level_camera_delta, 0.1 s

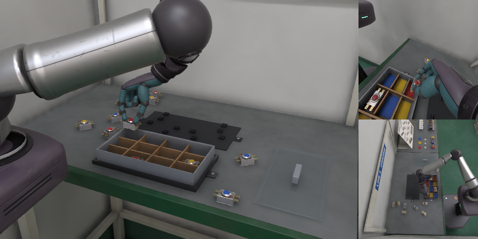R -131 416 879, -19 94 -29, -91 -6 41, 10, tips 15 29 124, 16 64 124, 7 44 65, -10 42 58, -21 41 53. Camera 501, 0 43 90, 100 0 0

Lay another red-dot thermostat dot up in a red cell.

R504504494500501500490t500503499i500497499m500500500r500500500l500500500
